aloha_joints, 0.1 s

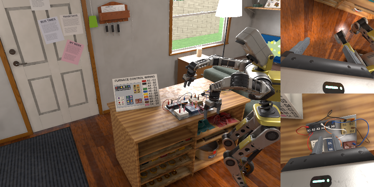R joints 91 25 -86 85 71 -100 103, 539 -148 225, 23 -25 -94, -73 -69 0, 30. L joints -49 137 40 130 -79 58 -154, 331 190 170, 0 0 -100, -72 -70 0, 110. Torso joints 360. Base. Camera 426 1515 990, 28 -85 -45, -96 -28 -5
[-0.860, 2.395, 0.692, 2.275, -1.371, 1.004, -2.696, 1.00, 1.587, 0.443, -1.502, 1.476, 1.240, -1.742, 1.806, 0.27, 0.360, 0.000, 0.000, 0.000]

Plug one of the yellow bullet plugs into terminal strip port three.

[-0.860, 2.398, 0.694, 2.274, -1.370, 1.004, -2.694, 1.00, 1.587, 0.444, -1.502, 1.477, 1.239, -1.741, 1.806, 0.27, 0.360, 0.000, 0.000, -0.017]
